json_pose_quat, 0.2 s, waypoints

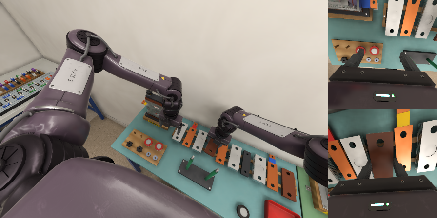R 544 -74 71, 1 0 -100, -9 -100 0, 55. L 448 179 184, 0 0 -100, -1 -100 0, 96. Base. Camera 125 38 779, 56 31 -77, 48 -88 0
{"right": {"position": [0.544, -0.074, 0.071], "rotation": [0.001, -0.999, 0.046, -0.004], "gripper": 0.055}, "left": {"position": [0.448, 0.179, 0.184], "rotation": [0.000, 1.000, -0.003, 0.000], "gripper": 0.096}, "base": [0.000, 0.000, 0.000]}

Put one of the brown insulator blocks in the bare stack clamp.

{"right": {"position": [0.537, -0.074, 0.104], "rotation": [0.000, -0.992, 0.123, -0.003], "gripper": 0.045}}
